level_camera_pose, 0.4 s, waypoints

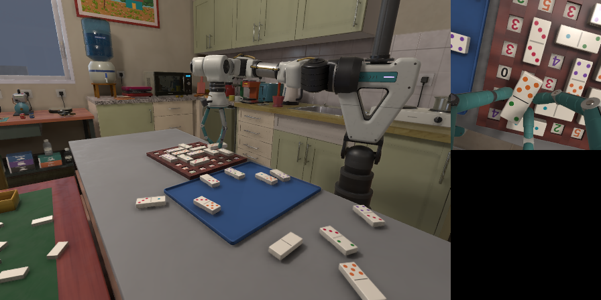R -30 253 878, 0 100 0, -46 0 89, 25, tips 0 -27 199, 11 10 198, -10 11 197. Base. Camera 330, 1 30 95, 100 -2 0
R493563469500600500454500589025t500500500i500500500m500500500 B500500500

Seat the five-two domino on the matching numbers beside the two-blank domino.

R491563484500600500504500600010t500515496i494489497m508489496
